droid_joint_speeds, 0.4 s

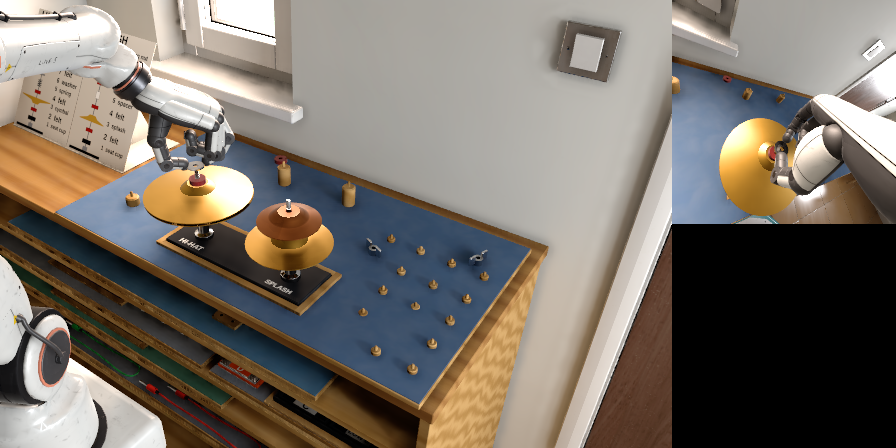R joints -28 -14 120 -59 71 59, 504 105 175, 2 -1 -100, 82 -57 3, 11, tips 24 43 155, 25 87 157, 9 63 95, -14 59 85, -30 57 77. Torso joints 365. Base. Camera -180 -644 752, 68 45 -58, 56 -83 2

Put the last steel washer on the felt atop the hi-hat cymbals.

[0.01, 0.00, 0.02, 0.00, -0.03, 0.02, 1.00, 0.000, 0.000, 0.000, 0.000, 0.000, 0.000, 0.000, 0.000, 0.000, 0.000, 0.000, 0.000, 0.000, 0.000, 0.000, 0.000, 0.000, 0.000, 0.000]
